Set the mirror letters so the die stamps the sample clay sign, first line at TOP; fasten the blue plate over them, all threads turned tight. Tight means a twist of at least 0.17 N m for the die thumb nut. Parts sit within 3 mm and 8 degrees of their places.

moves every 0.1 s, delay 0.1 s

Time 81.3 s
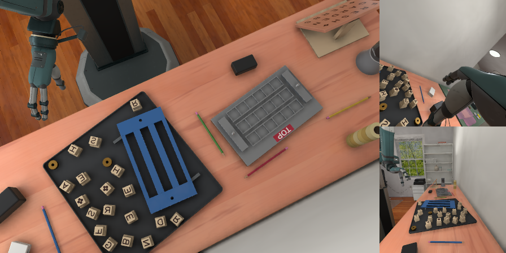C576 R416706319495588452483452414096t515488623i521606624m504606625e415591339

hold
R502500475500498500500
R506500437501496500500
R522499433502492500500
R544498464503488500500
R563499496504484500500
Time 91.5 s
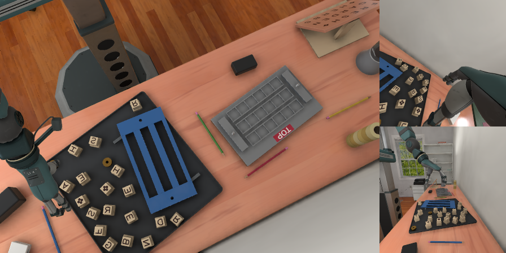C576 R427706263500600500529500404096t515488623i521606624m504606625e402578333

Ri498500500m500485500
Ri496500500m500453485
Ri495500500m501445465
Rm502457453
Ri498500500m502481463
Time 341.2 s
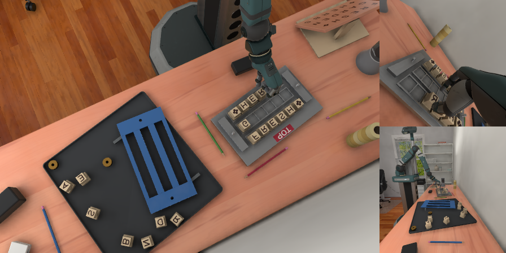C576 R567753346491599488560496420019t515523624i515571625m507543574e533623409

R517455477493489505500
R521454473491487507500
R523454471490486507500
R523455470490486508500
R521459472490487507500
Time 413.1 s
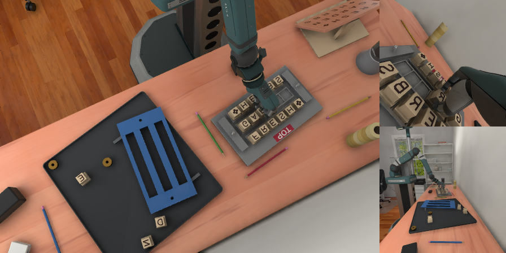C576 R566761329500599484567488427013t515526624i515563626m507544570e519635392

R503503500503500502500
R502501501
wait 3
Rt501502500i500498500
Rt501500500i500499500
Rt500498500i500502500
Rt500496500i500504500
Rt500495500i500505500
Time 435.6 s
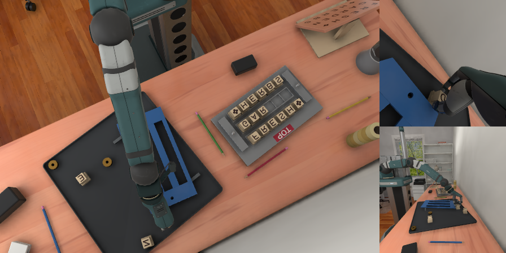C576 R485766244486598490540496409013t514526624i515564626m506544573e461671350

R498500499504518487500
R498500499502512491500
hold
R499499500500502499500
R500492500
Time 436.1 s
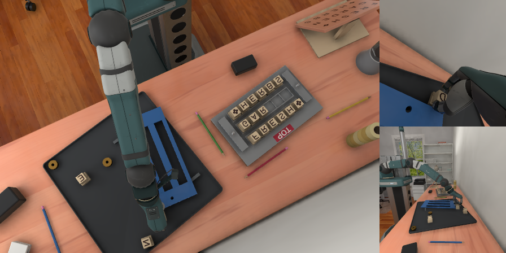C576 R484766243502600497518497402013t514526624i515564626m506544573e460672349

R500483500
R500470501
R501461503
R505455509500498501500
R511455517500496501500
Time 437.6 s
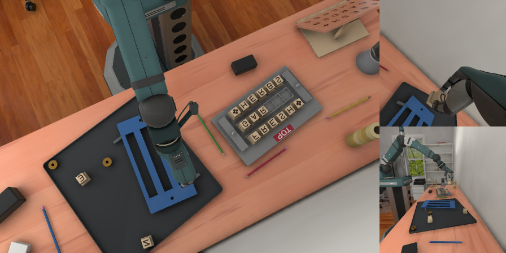C576 R502713273494600495541498409013t515526624i515564626m506544573e464623375

R501500500501500500500
hold
R500500500
hold
B494500500
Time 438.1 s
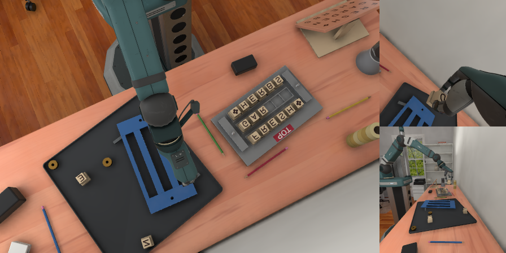C576 R503713274494600496541499409013t515526624i515564626m506544573e464622376

B484500500
B471500500
B460500500
B450500500
B442500500
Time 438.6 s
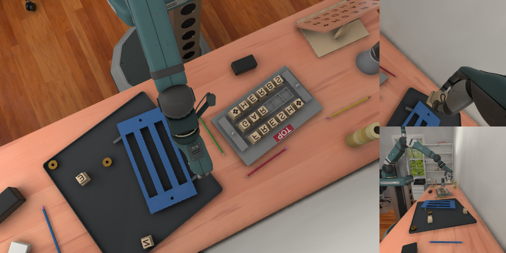C576 R514713279494600496541499409013t515526624i515564626m506544573e473622380

B436500500
B431500500
B430500500
B430500500
B433500501
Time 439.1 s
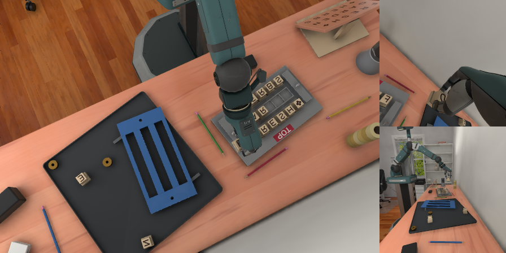C576 R544713294494600496541499409013t515526624i515564626m506544573e502622395

B437500501
B444500500
B453500500
B463500500
B474500500
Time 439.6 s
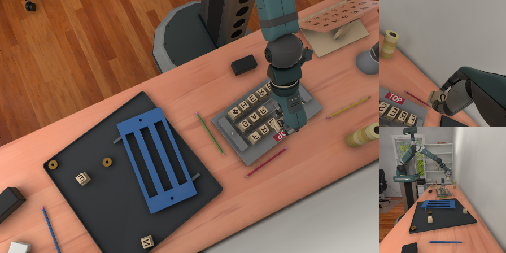C576 R571713307494600496541499409013t515526624i515564626m506544573e530622408

B486500500
hold
hold
hold
hold
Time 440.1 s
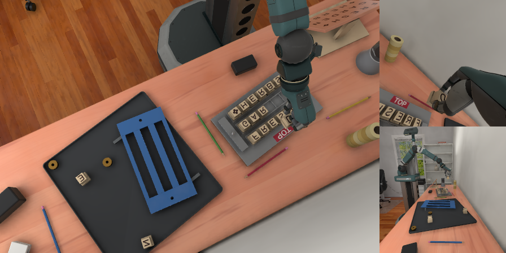C576 R575713309494600496541499409013t515526624i515564626m506544573e536622411

hold
hold
hold
hold
R500505505t501504499i500497499m500500499
R499511512499499500500t501505499i500496499m500500498
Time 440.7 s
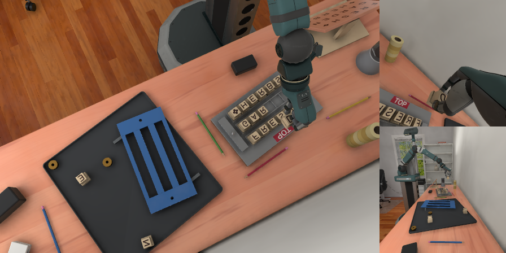C576 R575713310494600496541499409013t515526624i515564626m506544573e536622411

R499521521498498500500m500500497
R499529528497497500500t501504500
R500537536496496500500
R500542540496495500500i501496499m500500499
R499543539496495500500
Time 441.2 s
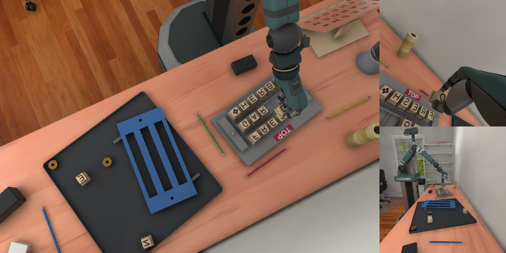C576 R575727323495599491546494411013t516526625i515564626m506544570e536620414

R499542533497496500500
R500541523498497500500
R500538515499498500500
R500530508
R500521503
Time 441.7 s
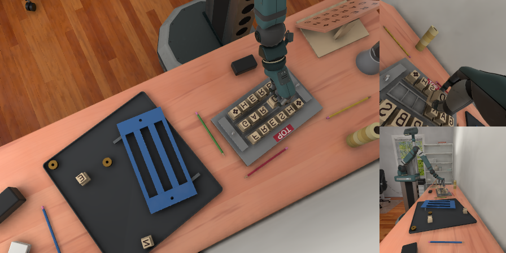C576 R574748335495599486550491414013t516526625i516564626m506544570e540624411

R501511500
hold
hold
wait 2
R500507500
R500514500500499501500
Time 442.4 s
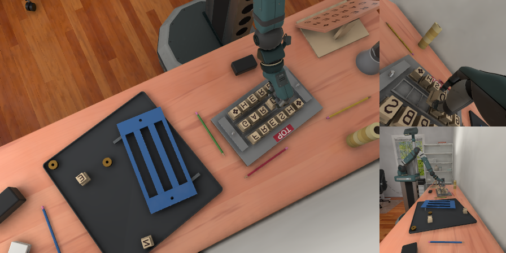C576 R574752335495599486551491414013t516526625i516564626m506544570e541627408

R500518500501498502500
R500517500501498502500
R500513501
R500507500
R499503500
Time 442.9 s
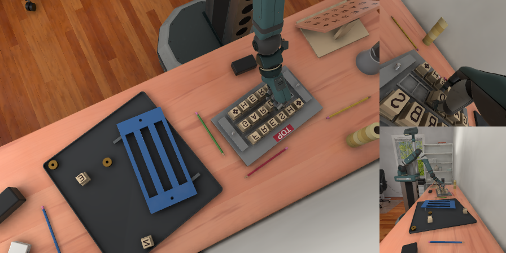C576 R574759335493599487553493415013t516526625i516564626m506544570e543632405

hold
R498500501
R499500500501500500500
R500502499503500501500
R501504498505500502500
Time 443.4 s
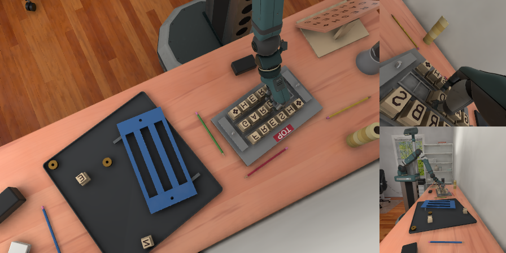C576 R574760335493599487552493415013t516526625i516564626m506544570e543633404

R502504499505499502500
R503503499503499502500
R502502500
hold
hold
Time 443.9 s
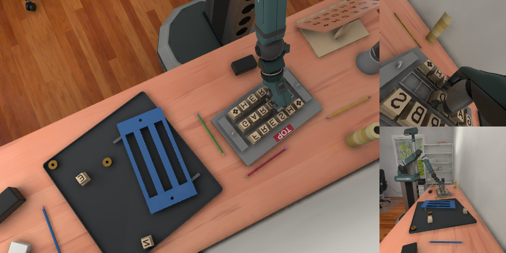C576 R575762335490599493553500415013t516526625i516564625m506544570e543634404

Rt500502500i500498500
Rt501500500i500499500
Rt500498500i500502500
Rt500496500i500504500
Rt500495500i500507500m500500501
Rt500497500m500500502
Rt499500500
Rm500500502
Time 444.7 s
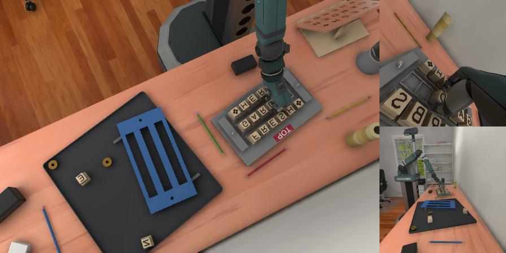C576 R575762335490599493553500415021t516521625i516570626m506544570e544634404

R500496500i499501500m500500502
R500490500m500500502
R500480500m500500502
R499471499500501500500
R492466495501504499500
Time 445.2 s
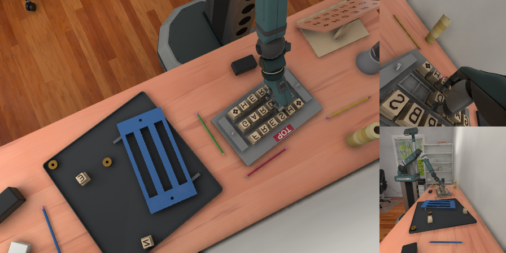C576 R575758335490599493553499415020t515522625i515571626m506544573e543632405

R480465488501508498500
R469465480501512497500
R460466475502515495500
R456468472502517495500
R453470470501518495500
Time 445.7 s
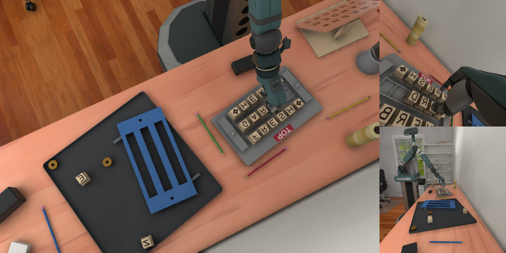C576 R564741328494600496539499408020t515522625i515571626m506543574e535622411

R452471470501518494500
R451471470501518494500
R451471470501517495500
R451471470500517495500
R453473472500516495500
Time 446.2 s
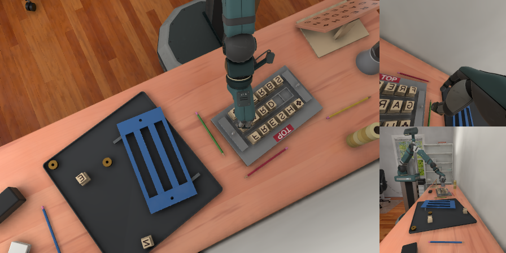C576 R541726313504600499509499400020t515522625i515571626m506543574e524620411

R458476476500514495500
R467481481500511496500
R476486486499508497500
R485492492
R493496497
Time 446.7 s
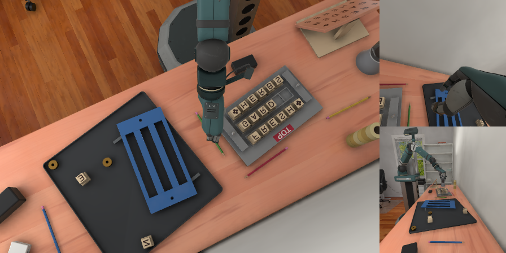C576 R523715302511599498486499401020t515522625i515571626m506543574e517621409

R497499500500500500500
hold
hold
R500500500
B501500500
B509500500
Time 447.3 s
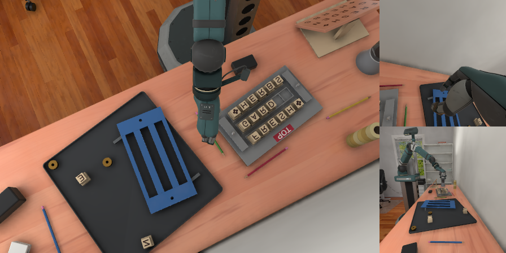C576 R521714301511599497485499401020t515522625i515571626m506543574e516621409

B523500500
B540500500
B551500500
B557500500
B555500500
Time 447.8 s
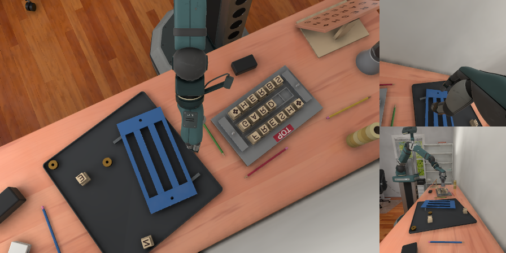C576 R509714294511599497485499401020t515522625i515571626m506543574e504621403

B548500500
B535500500
B519500500
hold
hold
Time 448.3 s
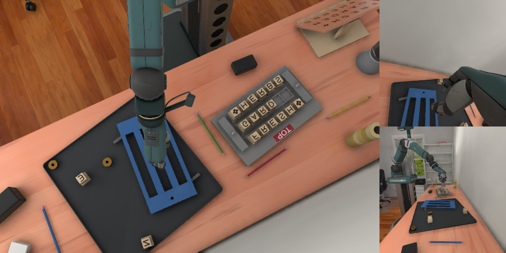C576 R490714285512599497485499401020t515522625i515571626m506543574e485621394

hold
hold
hold
hold
R493503499500502499500t500499500
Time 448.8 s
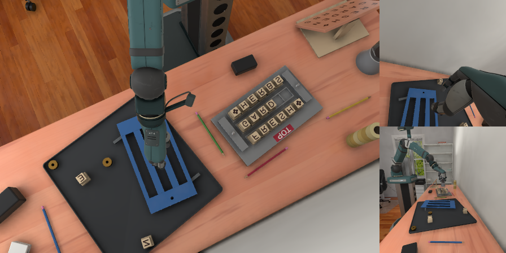C576 R490714285512599497485499401020t515522625i515571626m506543574e485621394

R485507498499504499500t500494500i500506500
R473514496499508497500
R463519495498511496500
R452524494497514495500
R446527493497515495500
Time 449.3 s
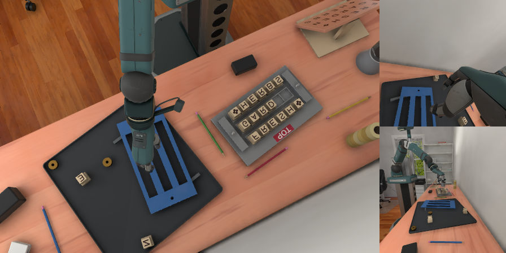C576 R481719283514599495475498403028t515517625i515577626m506544574e481624391

R443529493497516495500
R442529492496516495500
R442529493496516495500
R443528493496515495500
R443529493496515495500
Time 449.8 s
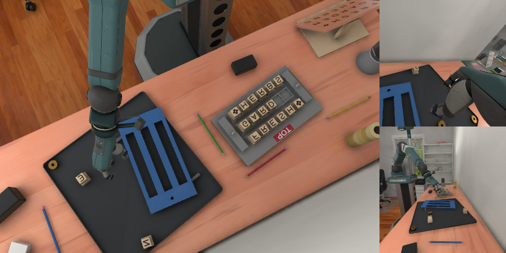C576 R453733279521597484449497414029t515517625i515577626m506544574e470634384

R444530494496514496500
R448530494496513496500
R453529495496512496500
R463530496496509497500
R472531498497507498500
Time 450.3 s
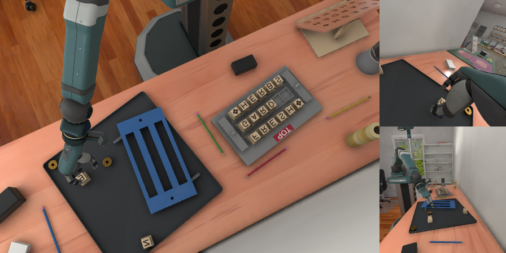C576 R427748275523593473430497429029t515517625i515577626m506544574e458649379

R485527499
R493521500
R499511500
hold
R500500500
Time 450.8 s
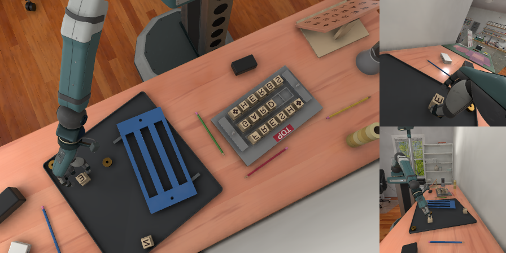C576 R420760274523592470425497434029t515517625i515577626m506544574e454660376

R500500501
R499501501t500508500i500494500
R498504500498502499500
R497509500497503498500t500508500i500494500
R498513500t500507499i500493499
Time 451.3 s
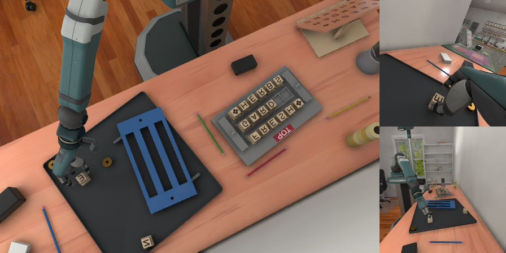C576 R420761274524592467424496435020t515523625i515573626m506544574e453661376

R499513500t500506500i500493500
R500508500t500505500i500494500
R500503500t500504500i500495500
Rt500501499i500498499
Rm500500499
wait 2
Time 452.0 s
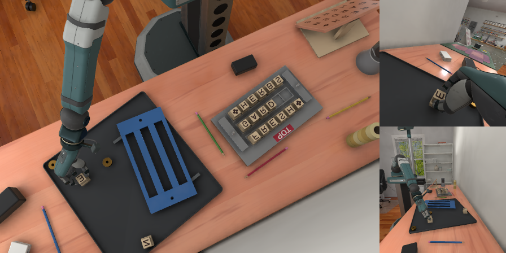C576 R419765274524591466423496436012t515528624i515566625m506544574e453664376

R500500500502497502500m500500499
R500500499505493505500
R501500498509487509500
R502500497512481513500
R503500497513476517500
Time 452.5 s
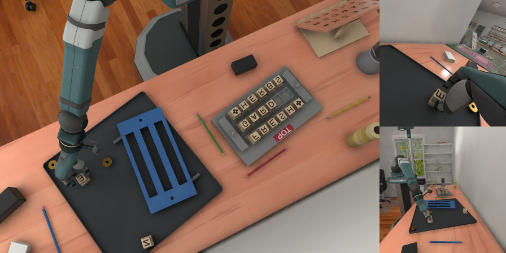C576 R419765273519596477433496426012t516528624i515566625m506544573e453665375

R503500497512473519500
R503500498511471520500
R504500499509471521500
R504500500506470523500
R505501500503471524500
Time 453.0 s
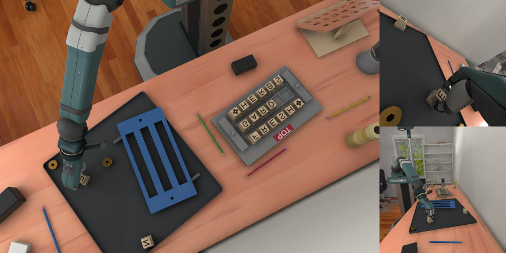C576 R420766273489599499477496403012t515528624i515566625m506544573e455669374

R505501501501472525500
R505502502499473526500
R504503503496475527500
R504503503494477528500
R503503503492481527500
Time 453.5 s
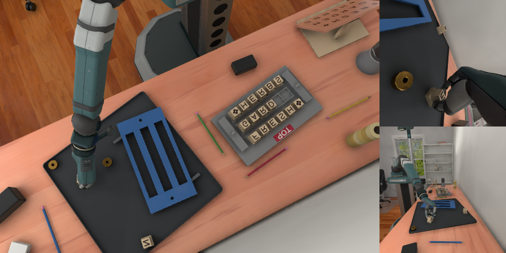C576 R420766273450585482526495404013t515528624i515566625m506544573e458665374

R502503503491485524500
R501503503492490518500
R501503502494494512500
R500501501497497506500
R500500501
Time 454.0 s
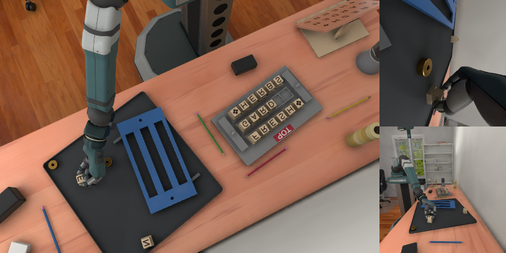C576 R421766274431561461546496412013t515528624i515566625m506544573e459665373

hold
R500500500500500500500
Ri500499500
Rt500501500
Rt500499500i500501500
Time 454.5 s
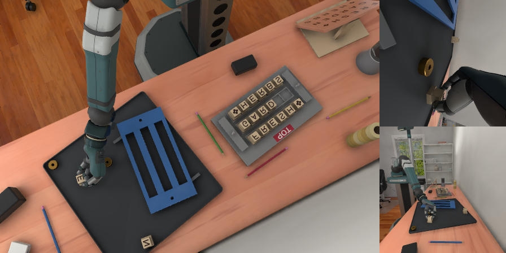C576 R421766274430560460547496412013t515528624i515567625m506544573e459665373

Rt500497500i500503500
Rt500495500i500506500
Rt500489500i500510500m500500501
Rt500491500
hold
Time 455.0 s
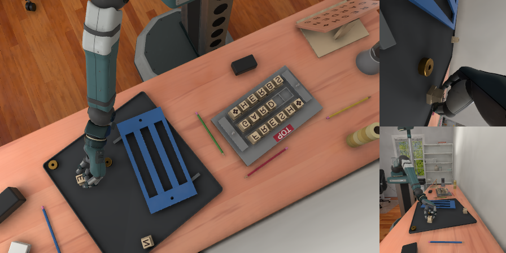C576 R421766274430560460547496412024t515520624i515574625m506544573e459665373

Rm500500501
hold
R500499501
R500493500
R499486500501501498500
R499484499504504491500
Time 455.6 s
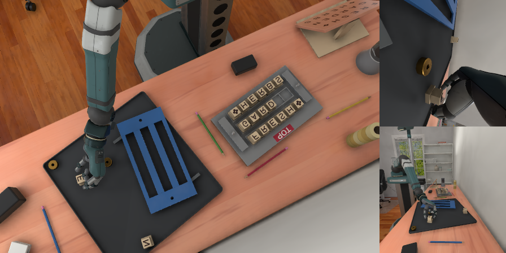C576 R421765274430560460547496412029t515516624i515577625m506544574e459665373

R498486498507509482500
R496490496510516473500
R496493496510522468500
R496495497508527466500
R496496498504531467500
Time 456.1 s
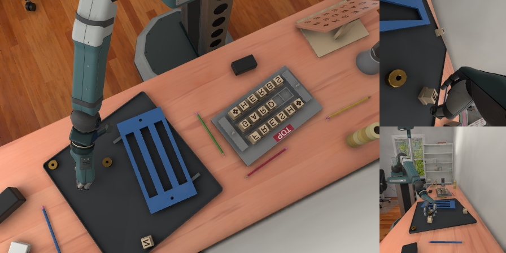C576 R420760273454588486521495402029t515516624i515577625m506544574e458660375

R495497499500533469500
R495499500497535470500
R495500501493536472500
R496500502489536474500
R496500503485535475500
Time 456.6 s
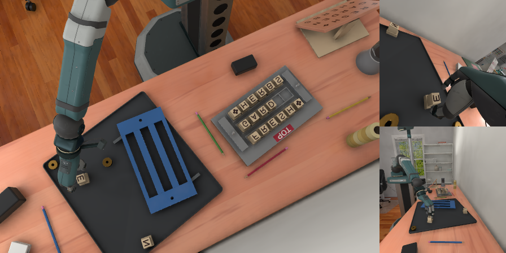C576 R420760273502600494459496409029t515516624i515577625m506544574e455664375

R496501504482534476500
R497502505478532477500
R498503506474529479500
R499503506473524482500
R500504506474519485500
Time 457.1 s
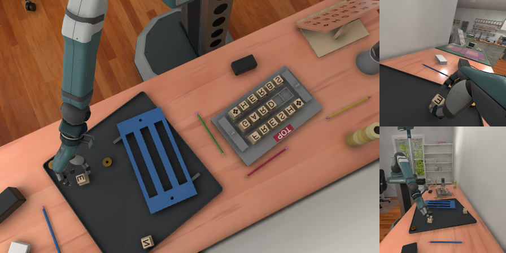C576 R419760274526583451416495447029t515516624i515577625m506544574e453660377

R500504504480513489500
R500502502486508493500
R500501501492504496500
hold
R500500500500500500500
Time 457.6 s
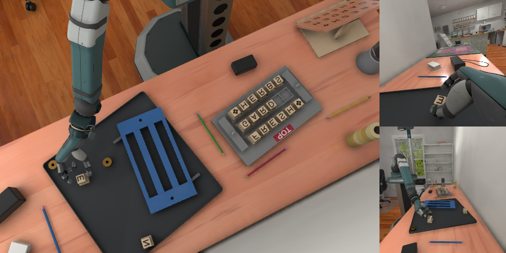C576 R419760274527562426407496463029t515516624i515577625m506544574e452662376

hold
hold
R499504499498501499500t500506500i500495500
R498510499496502499500
R498514499497501499500i500495500
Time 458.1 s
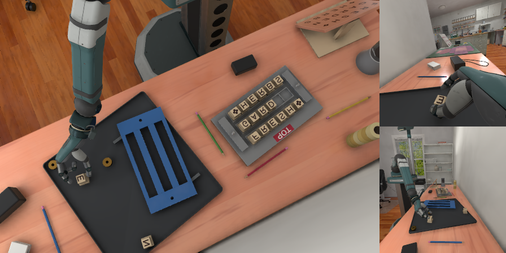C576 R419761274527561425407497464026t515519624i515575625m506544574e452663376

R499513500t500504500i500495500
Rt500504500i500495500
Rt500504500i500495500
R499500500t500504500i500495500
Rt500504500i500495500
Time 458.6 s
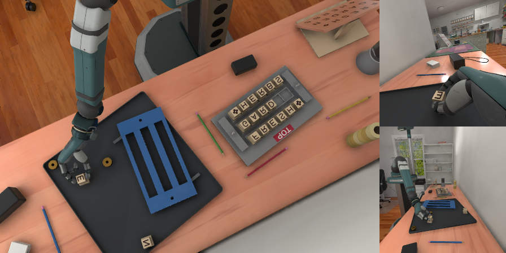C576 R419766274527560424407496464016t515525624i515568625m506544574e452668375

Rt500504500i500495500
Rt500499500i500497500
R500499499504498501500t500501500i500499500m500500499
R500499498509496504500
R500498497516492508500
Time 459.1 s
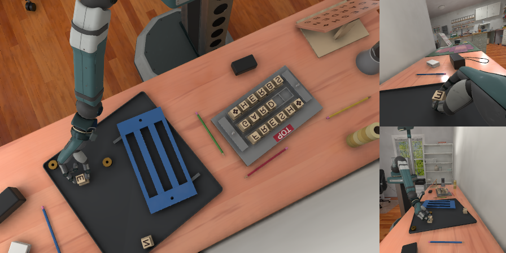C576 R419766274527563427407496463014t515526625i515565626m506544574e452668375

R500498497522488511500m500500499
R501497496525483514500
R501496495526479516500
R501497495524475518500
R502498496521473519500
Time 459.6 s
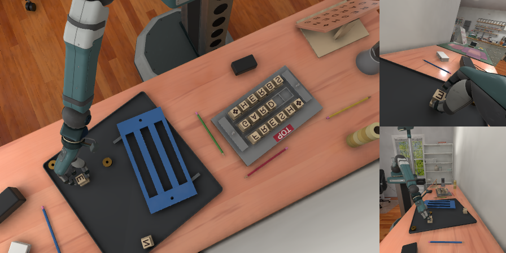C576 R419765273524590464422496437013t515526625i515565626m506544573e452665376

R503499496517471520500
R504499497515470521500
R504500498512469522500
R504500498509469522500
R504501499506471522500
